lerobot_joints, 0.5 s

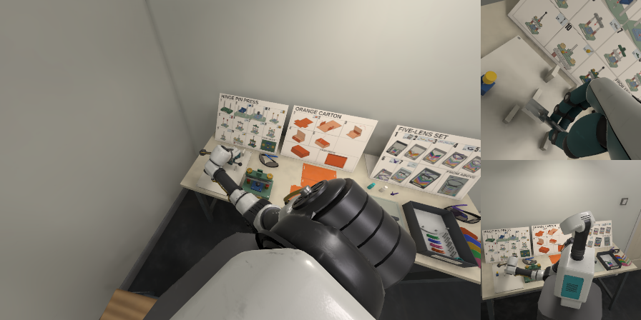R joints 17 7 71 -32 -70 60, 498 -385 60, -5 -11 -99, 55 -83 7, 4, tips 15 38 124, 24 57 125, 6 55 126, -10 42 56, -22 41 51. Torso joints 454. Base. Head -41 51. Camera 49 -55 763, 47 -42 -78, -66 -75 0
{"j1.pos": 17.1, "j2.pos": 6.5, "j3.pos": 70.7, "j4.pos": -32.0, "j5.pos": -69.8, "j6.pos": 60.1, "grip.pos": 4, "thumb_x.pos": 15.5, "thumb_y.pos": 37.5, "thumb_z.pos": 124.3, "index_x.pos": 23.6, "index_y.pos": 56.8, "index_z.pos": 125.0, "middle_x.pos": 6.2, "middle_y.pos": 55.3, "middle_z.pos": 125.8, "ring_x.pos": -9.7, "ring_y.pos": 42.1, "ring_z.pos": 56.1, "little_x.pos": -21.6, "little_y.pos": 41.1, "little_z.pos": 51.2, "t1.pos": 453.7, "forward.pos": 0.0, "left.pos": 0.0, "turn_left.pos": 0.0, "pan.pos": -41.4, "tilt.pos": 50.9}

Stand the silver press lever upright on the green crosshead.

{"j1.pos": 10.3, "j2.pos": 5.2, "j3.pos": 83.8, "j4.pos": -40.7, "j5.pos": -68.5, "j6.pos": 41.5, "grip.pos": 0, "thumb_x.pos": 17.2, "thumb_y.pos": 59.0, "thumb_z.pos": 115.4, "index_x.pos": 21.7, "index_y.pos": 46.6, "index_z.pos": 121.1, "middle_x.pos": 5.4, "middle_y.pos": 43.6, "middle_z.pos": 119.8, "ring_x.pos": -9.8, "ring_y.pos": 41.9, "ring_z.pos": 56.3, "little_x.pos": -21.1, "little_y.pos": 40.7, "little_z.pos": 51.6, "t1.pos": 453.7, "forward.pos": 0.1, "left.pos": 0.0, "turn_left.pos": 0.0, "pan.pos": -41.4, "tilt.pos": 50.9}
